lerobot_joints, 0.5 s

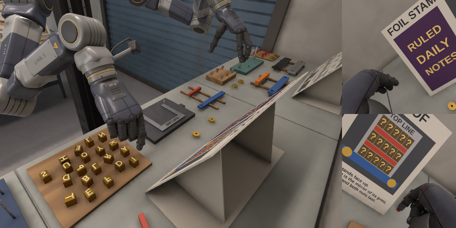R joints 44 48 -54 102 26 -92 29, 542 -233 989, 1 0 -100, 99 -10 1, 45, tips 15 4 125, 15 84 126, 6 44 74, -10 40 66, -21 39 60. L joints 40 73 -57 100 48 -98 40, 543 188 1089, 0 0 -100, -100 0 0, 96, tips 15 12 123, 21 -106 124, 4 -106 125, -13 -107 122, -28 -104 102. Torso joints 605. Base. Camera 826 -433 1305, -51 63 -59, 75 66 5
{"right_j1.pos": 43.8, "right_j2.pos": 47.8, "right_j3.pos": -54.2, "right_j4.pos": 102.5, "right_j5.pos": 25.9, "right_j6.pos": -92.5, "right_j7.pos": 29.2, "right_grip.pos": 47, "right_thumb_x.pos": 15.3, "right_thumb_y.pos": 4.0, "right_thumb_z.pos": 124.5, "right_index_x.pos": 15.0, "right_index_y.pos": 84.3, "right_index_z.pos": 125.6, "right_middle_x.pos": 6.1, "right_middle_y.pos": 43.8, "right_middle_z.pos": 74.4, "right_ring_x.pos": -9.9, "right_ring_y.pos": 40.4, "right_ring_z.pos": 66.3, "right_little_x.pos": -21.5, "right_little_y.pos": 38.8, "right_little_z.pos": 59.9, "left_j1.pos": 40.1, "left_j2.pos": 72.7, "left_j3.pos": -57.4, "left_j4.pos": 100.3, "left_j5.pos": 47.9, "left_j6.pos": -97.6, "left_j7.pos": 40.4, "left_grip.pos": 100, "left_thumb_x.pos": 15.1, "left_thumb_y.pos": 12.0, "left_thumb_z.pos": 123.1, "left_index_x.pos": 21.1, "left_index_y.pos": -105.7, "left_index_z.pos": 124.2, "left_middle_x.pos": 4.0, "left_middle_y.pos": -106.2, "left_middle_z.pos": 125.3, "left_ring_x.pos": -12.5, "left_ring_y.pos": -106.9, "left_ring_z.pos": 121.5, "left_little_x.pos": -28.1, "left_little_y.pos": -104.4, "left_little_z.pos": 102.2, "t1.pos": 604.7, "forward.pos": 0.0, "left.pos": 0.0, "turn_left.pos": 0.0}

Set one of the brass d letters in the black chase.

{"right_j1.pos": 54.9, "right_j2.pos": 31.4, "right_j3.pos": -63.9, "right_j4.pos": 105.4, "right_j5.pos": 12.2, "right_j6.pos": -83.8, "right_j7.pos": 28.8, "right_grip.pos": 20, "right_thumb_x.pos": 15.3, "right_thumb_y.pos": 23.4, "right_thumb_z.pos": 124.6, "right_index_x.pos": 15.1, "right_index_y.pos": 68.1, "right_index_z.pos": 125.7, "right_middle_x.pos": 6.1, "right_middle_y.pos": 43.8, "right_middle_z.pos": 74.3, "right_ring_x.pos": -9.9, "right_ring_y.pos": 40.7, "right_ring_z.pos": 66.6, "right_little_x.pos": -21.5, "right_little_y.pos": 39.0, "right_little_z.pos": 59.3, "left_j1.pos": 40.1, "left_j2.pos": 72.7, "left_j3.pos": -57.4, "left_j4.pos": 100.2, "left_j5.pos": 47.9, "left_j6.pos": -97.5, "left_j7.pos": 40.4, "left_grip.pos": 100, "left_thumb_x.pos": 15.1, "left_thumb_y.pos": 12.0, "left_thumb_z.pos": 123.1, "left_index_x.pos": 21.1, "left_index_y.pos": -105.7, "left_index_z.pos": 124.2, "left_middle_x.pos": 4.0, "left_middle_y.pos": -106.2, "left_middle_z.pos": 125.3, "left_ring_x.pos": -12.5, "left_ring_y.pos": -106.9, "left_ring_z.pos": 121.5, "left_little_x.pos": -28.1, "left_little_y.pos": -104.4, "left_little_z.pos": 102.2, "t1.pos": 604.5, "forward.pos": -0.1, "left.pos": 0.1, "turn_left.pos": 0.0}
